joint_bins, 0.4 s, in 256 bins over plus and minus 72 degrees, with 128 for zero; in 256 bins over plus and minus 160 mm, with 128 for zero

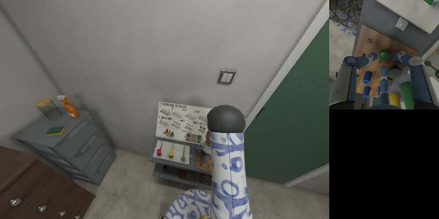R joints -24 37 -25 117 27 32 -20, 463 24 49, -1 -1 -100, 100 1 -1, 36, tips 0 -26 146, 23 13 146, -23 13 147. Torso joints 551. Base. Camera 21 177 785, 73 23 -65, 30 -95 0

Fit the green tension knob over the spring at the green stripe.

131 133 132 128 131 123 126 65 128 128 128 128 128 128 128 128 128 128 128 128 128
